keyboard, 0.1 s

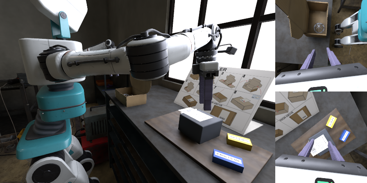R 271 184 469, 12 99 -4, -25 -1 -97, 62. L -190 163 1038, 15 95 -27, -77 -6 -64, 50. Base. Camera 324, 0 28 96, 100 -1 0

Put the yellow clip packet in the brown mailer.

R> d19 s15 e3
